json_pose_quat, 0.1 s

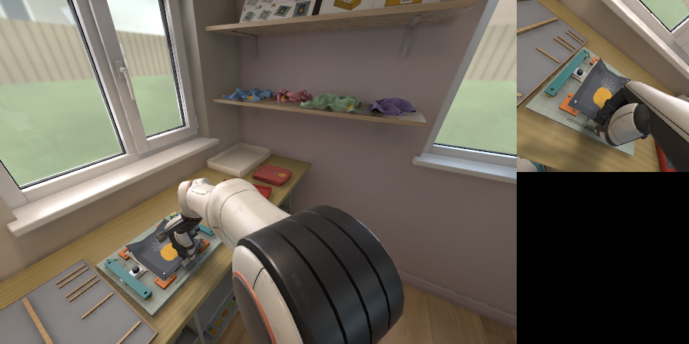R 507 -43 870, -17 -5 -98, 97 18 -18, 0, tips 22 56 177, 34 74 179, 9 76 177, -14 61 79, -31 60 72. Base. Camera 7 95 1452, 64 -59 -49, -68 -73 0
{"arm": {"position": [0.507, -0.043, 0.870], "rotation": [0.048, -0.634, -0.768, 0.074], "gripper": 0.000, "thumb": [0.022, 0.056, 0.177], "index": [0.034, 0.074, 0.179], "middle": [0.009, 0.076, 0.177], "ring": [-0.014, 0.061, 0.079], "little": [-0.031, 0.060, 0.072]}, "base": [0.000, 0.000, 0.000]}

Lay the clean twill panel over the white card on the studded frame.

{"arm": {"position": [0.506, -0.042, 0.869], "rotation": [0.046, -0.635, -0.768, 0.071], "thumb": [0.024, 0.072, 0.171], "index": [0.031, 0.065, 0.175], "middle": [0.008, 0.069, 0.173], "ring": [-0.014, 0.062, 0.079], "little": [-0.031, 0.059, 0.072]}}
